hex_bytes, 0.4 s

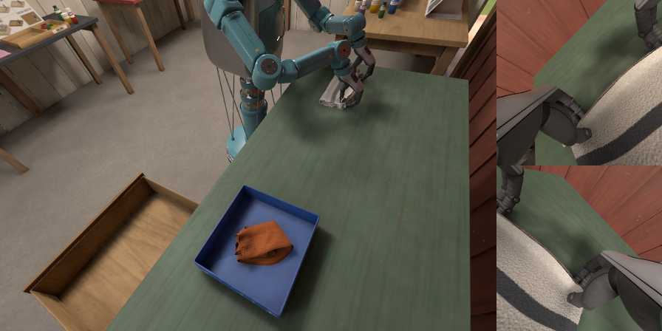R 354 619 816, -13 99 8, 86 16 -49, 16, tips 14 30 125, 21 63 125, 4 60 126. L 456 619 995, -13 99 7, -86 -15 49, 18, tips 14 -29 125, 21 -62 126, 4 -61 126. Base. Camera 1437, -8 77 63, 99 10 0

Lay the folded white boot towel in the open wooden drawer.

7FD7D1807800800800FFF8027E87F88017B58077FE7DA7FD7F5833810800800800FFF7F97F97FD80185A7FB7FF851801800800800
